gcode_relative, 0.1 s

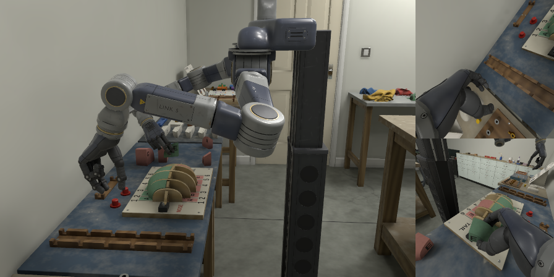R 399 -200 80, -52 -4 -86, -28 95 12, 28, tips 15 25 124, 23 67 125, 6 67 125, -10 41 56, -22 42 51. L 413 460 202, -24 8 -97, -91 33 26, 40, tips 15 -19 125, 24 -74 126, 6 -74 126, -10 -40 66, -21 -39 60. Base. Camera 114 1268 553, 8 -96 -27, -100 -8 -1

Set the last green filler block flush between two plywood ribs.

T1 G91 G1 X6.5 Y18.4 Z4.5 A-0.1 B0.2 C-7.4 S13.1
T1 M100 (thumb) -0.9 -0.1 0.0
T1 M100 (ring) -0.3 1.2 -0.2
T2 G91 G1 X-0.3 Y-0.1 Z0.2 A0.0 B0.0 C0.0 S39.3
